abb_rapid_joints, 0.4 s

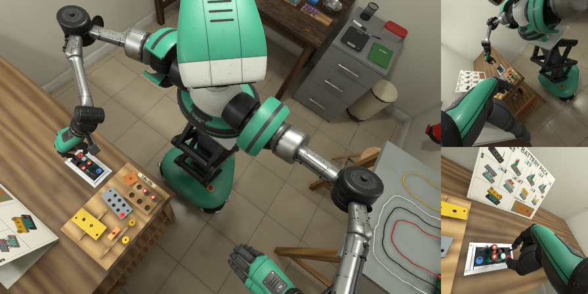R joints 111 69 -107 130 -126 86 -89, 459 -262 982, 1 -3 -100, 88 -48 2, 13, tips 15 27 124, 15 67 126, 7 43 74, -10 40 65, -22 39 58. L joints -11 112 29 80 147 -106 -90, 386 410 1176, 1 -1 -100, 18 98 0, 96, tips 15 12 123, 21 -106 124, 4 -106 125, -13 -107 122, -28 -104 102. Torso joints 259. Base. Camera 453 233 1798, -39 -14 -91, -60 78 14
T_ROB_R: MoveAbsJ [111.5,69.4,-106.7,129.8,-125.8,86.0,-89.1], vmax, fine, tool0;
T_ROB_R: g_MoveTo 12.8;
T_ROB_R: Set_thumb [14.8,27.3,124.3];
T_ROB_R: Set_index [15.2,66.9,125.6];
T_ROB_R: Set_middle [6.7,43.3,73.7];
T_ROB_R: Set_ring [-9.6,40.5,65.4];
T_ROB_R: Set_little [-21.7,39.4,58.2];
T_ROB_L: MoveAbsJ [-10.6,111.6,28.7,80.2,147.5,-106.0,-89.9], vmax, fine, tool0;
T_ROB_L: g_MoveTo 96.0;
T_ROB_L: Set_thumb [15.0,12.0,123.1];
T_ROB_L: Set_index [21.1,-105.7,124.2];
T_ROB_L: Set_middle [4.0,-106.2,125.3];
T_ROB_L: Set_ring [-12.5,-106.9,121.5];
T_ROB_L: Set_little [-28.1,-104.4,102.2];
Set_torso [258.9];
Set_base [0.0,0.0,0.0];

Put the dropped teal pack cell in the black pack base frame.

T_ROB_R: MoveAbsJ [112.1,69.4,-106.0,129.7,-124.7,86.8,-89.7], vmax, fine, tool0;
T_ROB_R: g_MoveTo 12.9;
T_ROB_R: Set_thumb [14.9,27.1,124.4];
T_ROB_R: Set_index [15.2,67.3,125.6];
T_ROB_R: Set_middle [6.7,43.4,73.9];
T_ROB_R: Set_ring [-9.7,40.5,65.5];
T_ROB_R: Set_little [-20.7,39.4,59.2];
Set_base [0.2,0.1,0.0];
